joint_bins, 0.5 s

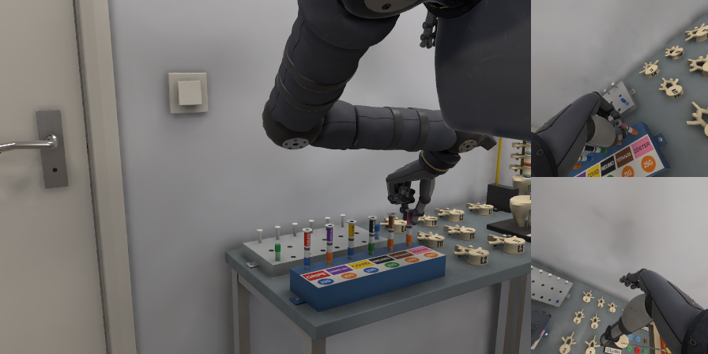R joints 91 50 -63 113 69 -97 57, 530 -205 438, 0 0 -100, 100 0 0, 96, tips 15 -12 123, 21 106 124, 4 106 125, -13 107 122, -28 104 102. L joints 57 0 -96 91 17 -96 103, 459 -97 82, 7 2 -100, -98 -16 -8, 0, tips 15 -37 124, 16 -58 125, 7 -45 64, -10 -42 58, -22 -41 52. Torso joints 750. Camera -328 466 367, 93 -30 -21, -31 -95 -2

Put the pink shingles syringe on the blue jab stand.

128 128 128 128 128 128 128 255 128 128 128 128 128 128 128 128 128 128 128 128 128 128 128 128 128 128 128 128 128 128 39 128 139 129 127 118 129 128 128 131 128 129 131 128 128 130 128
